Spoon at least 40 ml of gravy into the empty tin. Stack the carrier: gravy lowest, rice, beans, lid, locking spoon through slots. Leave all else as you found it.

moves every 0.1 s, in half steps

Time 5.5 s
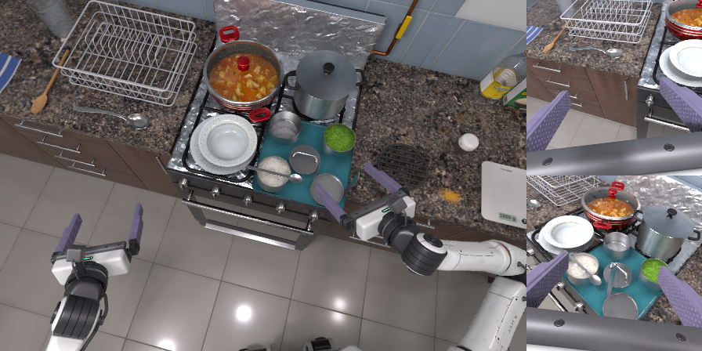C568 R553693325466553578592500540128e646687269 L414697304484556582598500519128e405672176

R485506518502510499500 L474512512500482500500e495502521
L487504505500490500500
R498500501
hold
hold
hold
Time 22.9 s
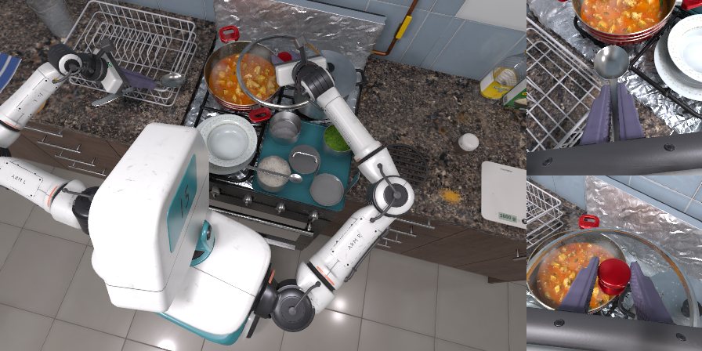C568 R523701422478557579596500527043e574674303 L424725414552579534557497418009e341691337

R594498461500510500500e547502444 L598498506493464511500e562528603
R592498461502512499500e542502446 L596498507493464511500
R593500463502512499500 L596496505493464511500
R592500461500510500500 L597500502493464511500
R592498461500510500500 L597500502493464511500
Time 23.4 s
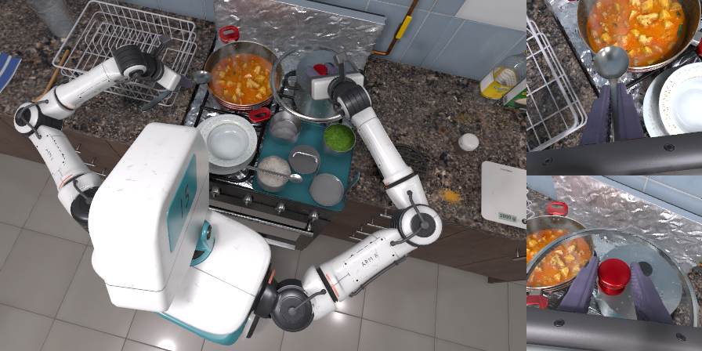C568 R549702412486557581599500517043e586676288 L451725416529586542581501442009e365696366

R590498462500512500500 L597502502493466511500
R590498462500512500500 L596504500493466511500
R590498462500510500500 L597508498493466511500e642472539
R590498462501510502500 L597510498496466512500e636454522
R589498463500512500500 L594508499496468512500e632442506
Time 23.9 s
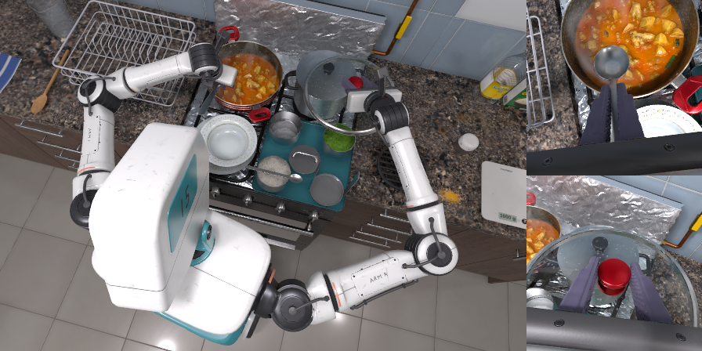C568 R574702402494557582600500507043e592680274 L477727417504591542595509472009e404690380

R581498466500510500500 L588508497495470508500e623444493
R560496473502508499500 L570506498496476506500e597460485
R540496481502506499500 L547504500497484503500e567480486
R518496491 L523502498
R503496497
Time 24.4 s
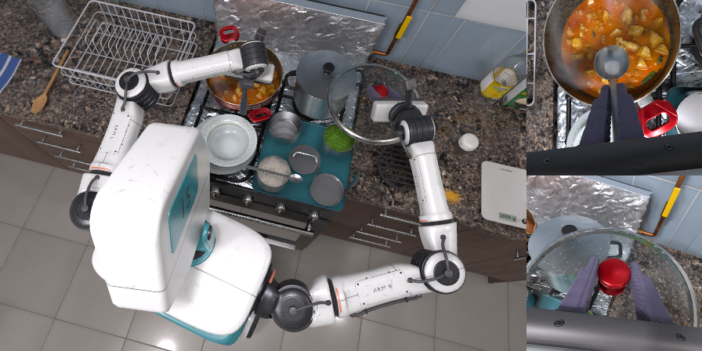C568 R589703396500557582600500500043e594681267 L493728417490592538598515490009e427681377

hold
L498500501500500500500
hold
hold
hold
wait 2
